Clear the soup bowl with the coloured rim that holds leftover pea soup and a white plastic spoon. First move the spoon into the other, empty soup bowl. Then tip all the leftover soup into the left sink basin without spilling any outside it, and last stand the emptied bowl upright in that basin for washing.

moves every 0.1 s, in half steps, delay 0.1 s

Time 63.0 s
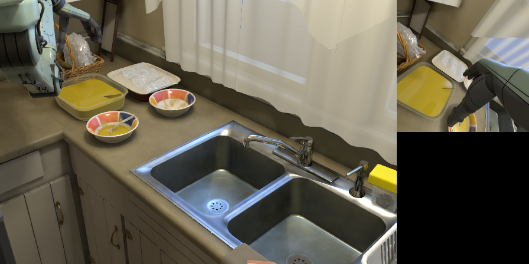C531 R390642645500600500573500568115t519487648i527625649m505626650r484626645e383644561

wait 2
Ri501500500m501500500r500488501
Ri502500500m502500500r500451492
Ri503500500m502500500r502430465
Rm502500500r503439437
Rr504470444
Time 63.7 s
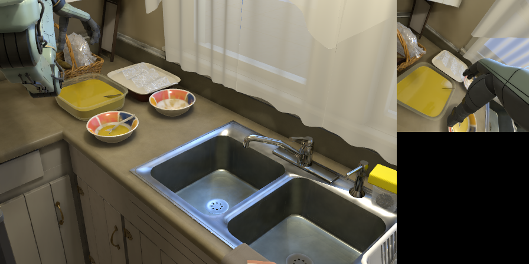C531 R390642645500600500573500568115t519487648i530625649m507626650r483564625e383644561

hold
Rr500500491
Ri500499500r500500497
R503504496500498500500t500504501i500494501m500496500
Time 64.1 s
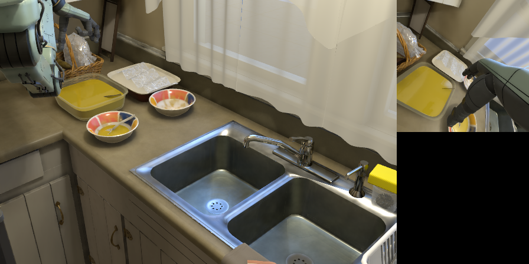C531 R390642645500600500573500568115t519487647i530625649m508626650r487548581e383644561

R508508494501494497500t500507501i500491501m500493500
R518518487502486495500t500510501i500489500m500490500
R526528479501478493500t500510500i500489500m500489500
R532536474503472492500t500510500i500489500m500489500
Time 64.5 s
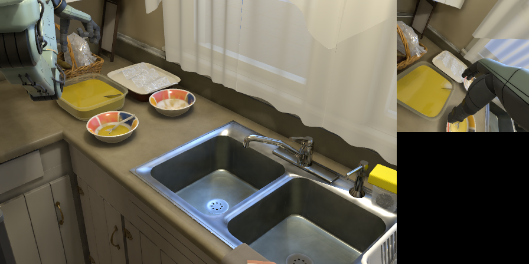C531 R393645643503600501567498574101t520496649i530613650m508617650r487548580e386650556

R536540470504468489500t500511500i501490500m500489500
R538542469502468490500t500511500i500489500m500489500
R538542469502468490500t500512500i500489500m500489500
R538542469504468489500t500511500i500489500m500489500
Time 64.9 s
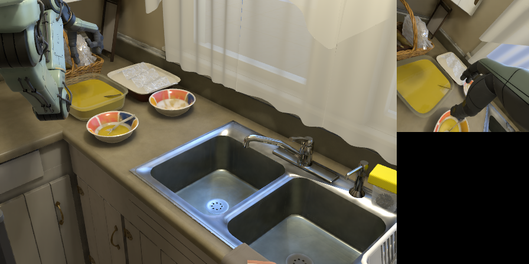C531 R401654637510599504547491588074t520509649i531600650m508603650r487548580e393663544

R538542469504468489500t500510500i500490500m500489500
R538542469502468490500t500510500i500495500m500494500
R538542469502468490500t500502500i500497500m500495500
R538542469502468490500t500502500m500496500
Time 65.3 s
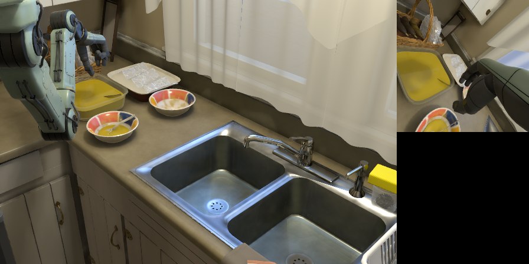C531 R410664630516598510522486596050t520521649i531589650m508592650r487548580e400672531

R538544469502468490500t500499500m500499500
R538544469504468489500t500509499i500494499m500496499r500500499
R540542468504468489500t500501500i500499500m500499500r499500500
R540542468502468490500t500503500i500499500
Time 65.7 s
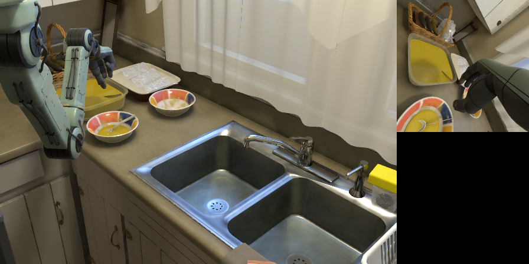C531 R419673623521596517496483598044t520524648i531586650m508588649r487548579e405679517

R539542470502468490500t500499500i500503500r500500501
R539542470504468489500
R540544468504468489500i500501500
R538544469502470490500
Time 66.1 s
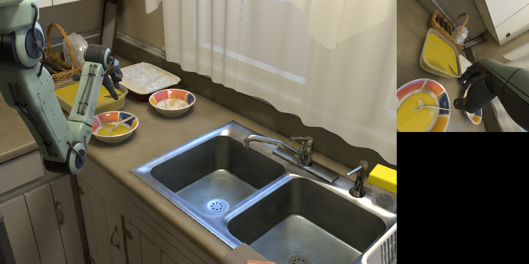C531 R427683617523594525470482594044t520525648i531588650m508588650r487548580e408682506

R536544470502470490500
R532546474502474490500
R526548481501480493500
R515542489500488496500
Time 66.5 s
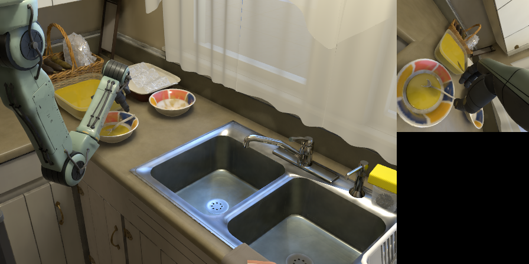C531 R435692611524592532450483585044t520524648i531588650m508588650r487548580e409683499

R506532495499496498500
R502518499
R500506500500500500500
hold
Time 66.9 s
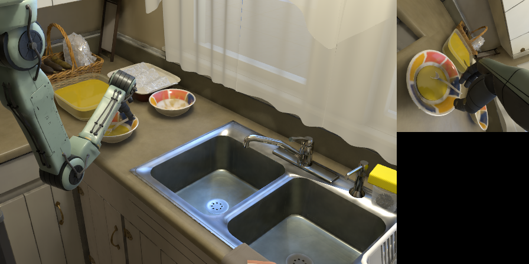C531 R436698610524591533446484583044t520524648i531588650m508588650r487548580e409684497

hold
hold
R495508504t500501500i500498500m500498500
R490518511t500504500i500495500m500495500
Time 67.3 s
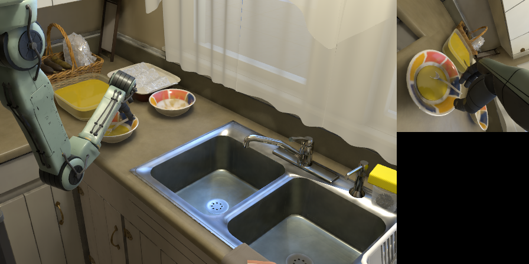C531 R436699610524591533446484583044t520525648i531588650m508588650r487548580e409684497

R483528519
R480536523t500504500i500495500m500495500
R483540519t500503500i500495500m500495500
R488538512t500503500i500495500m500495500
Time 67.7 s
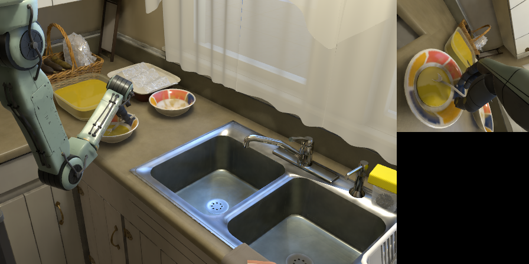C531 R433706614524591533446484583035t520529648i531582650m508583650r487548580e408684498

R494526505t500503500i500495500m500495500
R496516502t499503500i500495500m500495500
R501508502t499504500i500495500m500495500
Rt500504500i500495500m500495500
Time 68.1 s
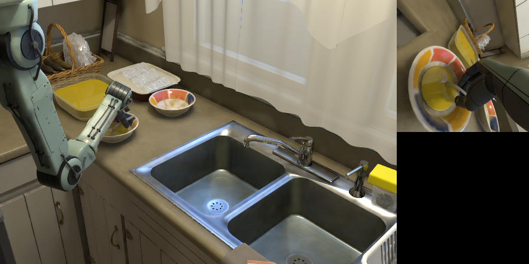C531 R431711615524591533446484583024t519533648i531575650m508575650r487548580e407684497

R500500500t500504500i500495500m500495500
Rt500504500i500495500m500495500
Rt500504500i500495500m500495500
Rt500504500i500495500m500495500
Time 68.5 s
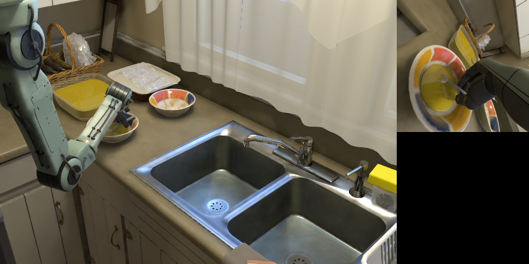C531 R431711615524591533446484583013t520537648i531569650m508569650r487548580e407684497

Rt500504500i500495500m500495500
Rt500504500i500494500m500495500
Rt500501499i500499499m500499499
Rt500505498i499498498m500498498r500500498
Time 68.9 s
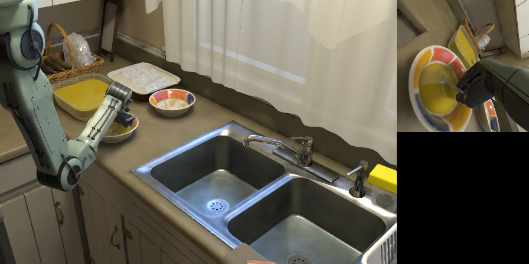C531 R431711616524591533446484583007t520539649i531565651m508565650r487548580e407684497

R500500500t501510497i499497498m500497498r500500496
R500490500t501511497m500497498e501490502
R500476500i499496499r500500496e501476502
R500460500t501509498i499495498m500496498r500500497e501464502
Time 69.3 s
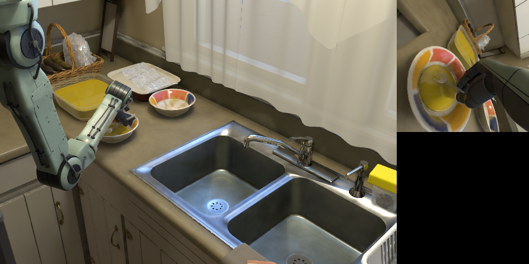C531 R431708616524591533446484583006t520541648i531566650m508566649r487548576e407682497

R500450500r500500497e502460504
R500454500r500500497e502460504
R500460500e501460502
R500462500r500501497e500460500
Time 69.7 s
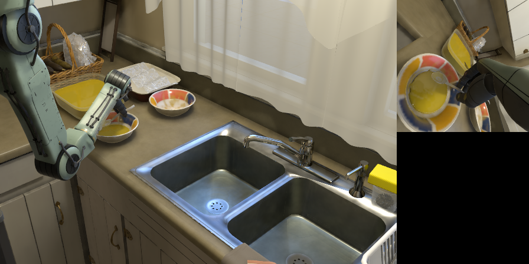C531 R431699616524591533446484583006t520541648i531565649m508566649r487548572e407675497

R500460500e500460500
R500464500r500501497e500460500
R500474500e499460498
R500488500r500501498e498476496
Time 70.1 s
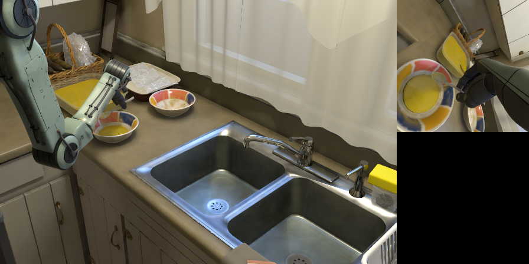C531 R431690616524591533446484583006t520541648i531565649m508566649r487549569e407664497

hold
hold
R500498500r500502499
hold
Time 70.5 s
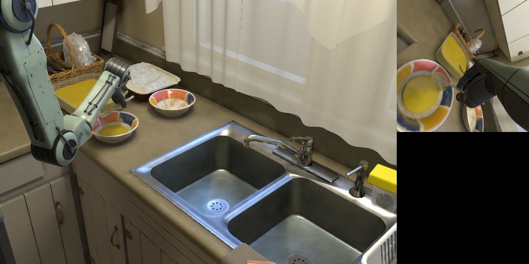C531 R431690616524591533446484583006t520541648i531565649m508566649r487551568e407663497

R502500499
R510500506500504500500
R521500517500510500500
R540502532500516500500
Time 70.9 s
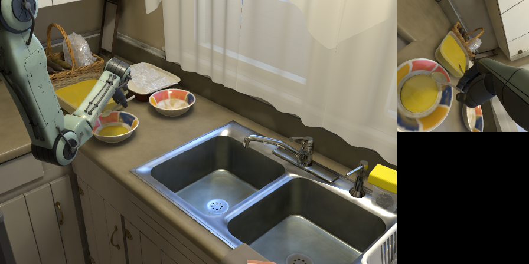C531 R434690617525591532449484585006t520541648i531565649m508566649r487552567e408663498

R556504544500524500500
R567504553500528500500
R572504554500530500500
R576504557500532500500
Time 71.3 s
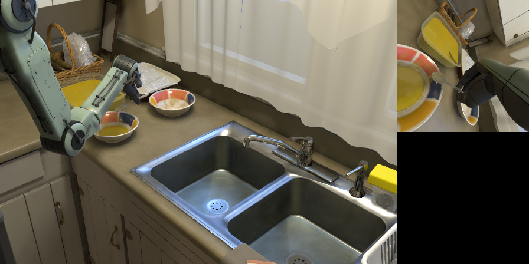C531 R448692628530592526467484593006t520541648i531565649m508566649r487552567e412660509

R576504557502534499500
R576502557501534497500
R574502558501532497500
R575502560501532497500
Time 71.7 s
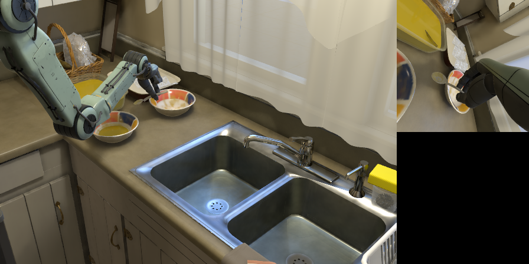C531 R465693641536592518492484598006t520541648i531565649m508566649r487552567e418654522

R576504557501532497500
R572506554502530499500
R566510551502528499500
R553522541501524497500
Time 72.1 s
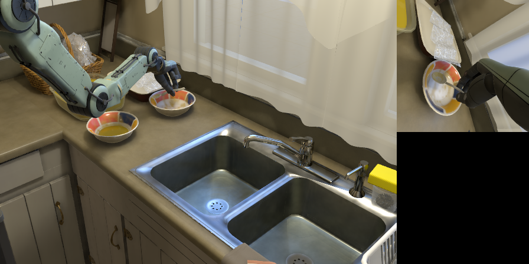C531 R481695652539592509514485598006t520541648i531565649m508566649r487552567e425643538

R539536530501518497500
R521548517t502510497i499496499
R507554506502502499500
R501550497
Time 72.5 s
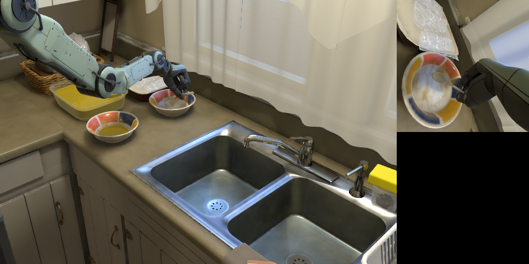C531 R487705657540591505522484596006t520541648i531566650m508566649r487552567e429635546

R501538497
R499526498
R498514501
hold
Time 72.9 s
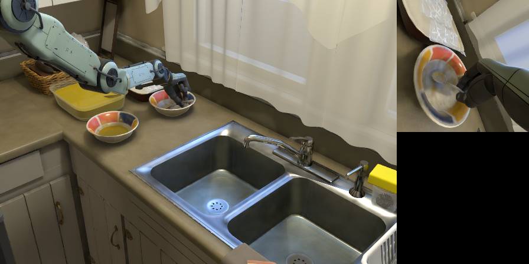C531 R487711657540591506522484596006t520541648i531566650m508566649r487552567e429633548

hold
hold
R502502499t501507498m499497499
R502502499t500503499i500498499m500499499
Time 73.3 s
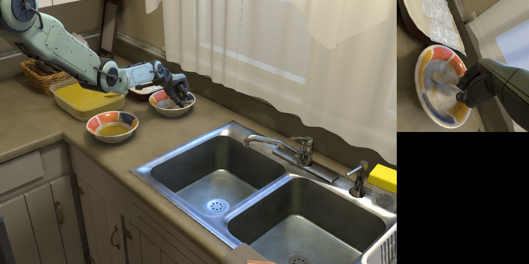C531 R487711657540591506522484596006t520541648i531566650m508566649r487552567e430632548

Rt500499500i500501500m500501500
hold
R500490500t500499500i500501500m500501500
R500478500500502500500i500501500m500501500
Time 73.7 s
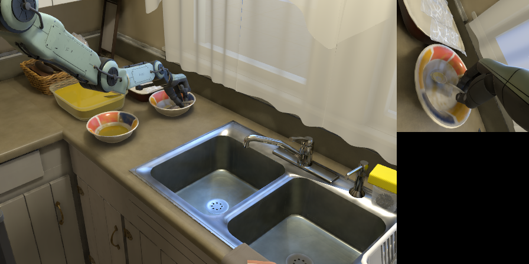C531 R487710657540591506522484596009t520539648i531567650m508567650r487552567e430633548

R499464498t500497500i500503500m500503500
R496454495499504503500t500494500i500508500m500508500r500499503
R491458486499510507500t500491500i500512500m500512500r500498506
R488466479499518512500t500489500i500513500m500513500r500499506
